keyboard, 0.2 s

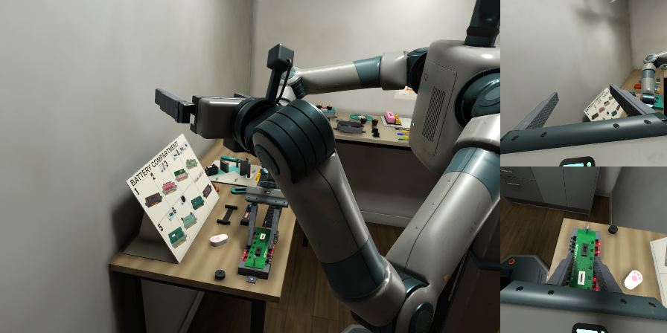R 59 663 880, -13 80 -59, -98 0 22, 52. L -73 158 594, -49 7 87, 87 13 48, 128. Camera 1556, 2 42 91, 100 -4 0

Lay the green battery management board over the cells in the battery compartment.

R> f1 s1 z15
